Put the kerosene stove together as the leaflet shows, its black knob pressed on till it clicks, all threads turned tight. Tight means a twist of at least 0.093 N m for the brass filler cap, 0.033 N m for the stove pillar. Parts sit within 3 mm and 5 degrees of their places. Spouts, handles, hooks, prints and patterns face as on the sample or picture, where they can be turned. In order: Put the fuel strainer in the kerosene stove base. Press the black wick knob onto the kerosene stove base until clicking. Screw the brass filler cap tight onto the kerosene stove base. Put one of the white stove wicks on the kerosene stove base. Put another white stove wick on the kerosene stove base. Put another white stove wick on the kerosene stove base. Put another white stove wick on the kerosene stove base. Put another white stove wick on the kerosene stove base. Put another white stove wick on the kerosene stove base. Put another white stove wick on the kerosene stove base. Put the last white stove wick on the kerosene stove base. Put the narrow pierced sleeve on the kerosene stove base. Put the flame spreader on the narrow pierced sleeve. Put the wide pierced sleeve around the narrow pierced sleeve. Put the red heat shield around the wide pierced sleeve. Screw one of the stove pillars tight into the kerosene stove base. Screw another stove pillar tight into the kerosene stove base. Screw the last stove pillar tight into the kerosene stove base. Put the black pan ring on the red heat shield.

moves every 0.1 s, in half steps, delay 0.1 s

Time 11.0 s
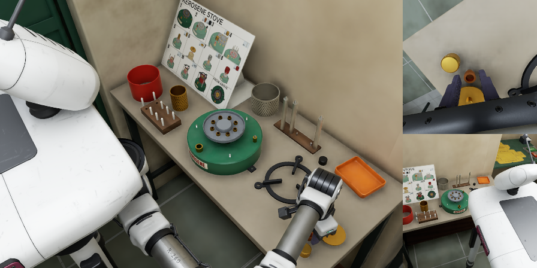C547 R555739371500600501463499593035e496684302

hold
R500500500500500500481
hold
hold
hold
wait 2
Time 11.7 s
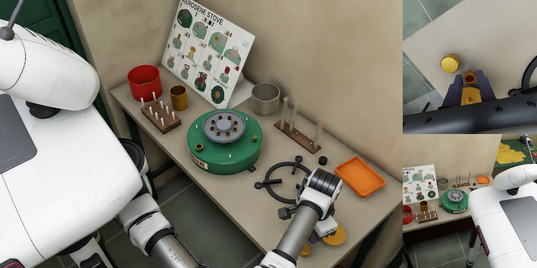C547 R555739371500600501463499593021e496684302

hold
R500500500500500500493
R500500500500500500504
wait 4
R500488500
R497472503
R486456512e501486501
R472448526
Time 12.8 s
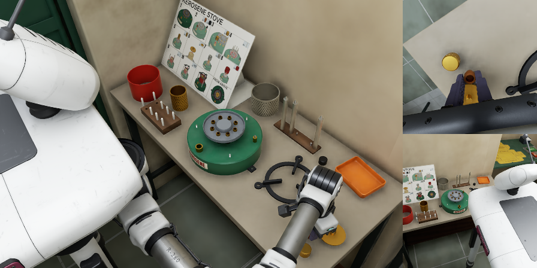C547 R553732373500600501463499593021e496682302

R453456546
R436470563
R428478572
R426480574
R426480574
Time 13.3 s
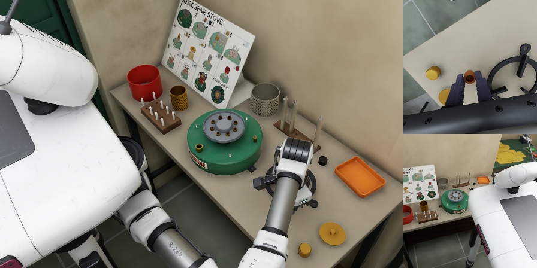C547 R535724391500600500463500593021e500677306

R425482575
R424482574
R424482574
R426480574
R426482574
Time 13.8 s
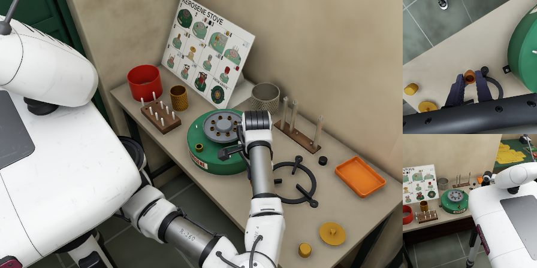C547 R516720409500600500463500593021e512672319

R426482574
R426482574
R426482574
R425482572
R426480574e527462607
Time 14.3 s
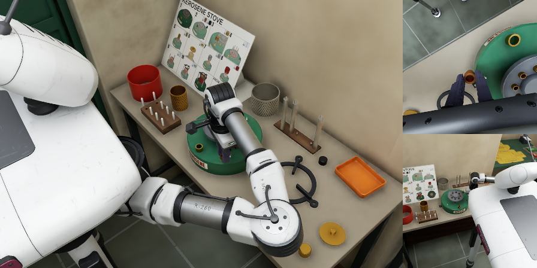C547 R496715429500600500463500593021e525664343

R429482571
R439486561
R451492548
R469506529
R488516513
